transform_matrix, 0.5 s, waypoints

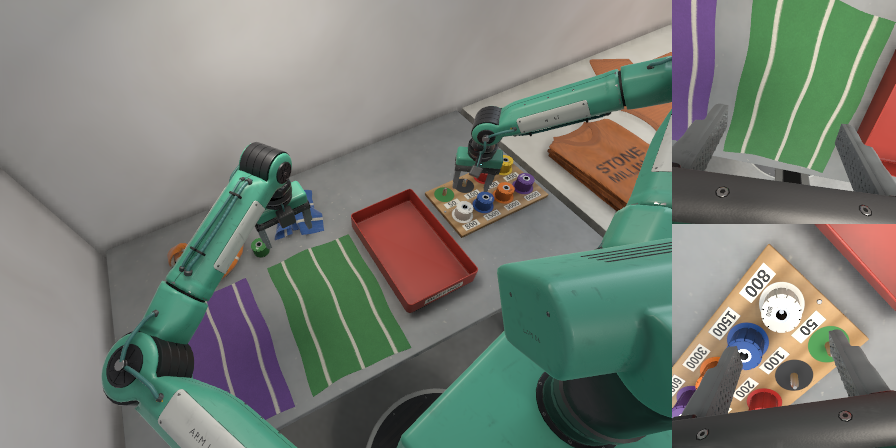R 480 -476 154, 0 0 -100, 78 62 0, 73. L 602 39 293, 0 1 -100, -17 -98 -1, 90. Base. Camera 132 204 957, 50 -32 -80, -63 -77 -9
right matrix: -0.621 0.784 0.003 0.480 0.784 0.621 -0.002 -0.476 -0.003 0.001 -1.000 0.154; gripper: 0.073
left matrix: 0.985 -0.174 -0.001 0.602 -0.174 -0.985 0.006 0.039 -0.002 -0.006 -1.000 0.293; gripper: 0.090
base: 0.000 0.000 0.000

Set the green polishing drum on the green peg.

right matrix: -0.702 0.713 0.002 0.482 0.713 0.702 0.002 -0.469 0.000 0.002 -1.000 0.192
left matrix: 0.897 -0.443 -0.001 0.657 -0.443 -0.897 0.000 0.126 -0.001 0.000 -1.000 0.254; gripper: 0.070
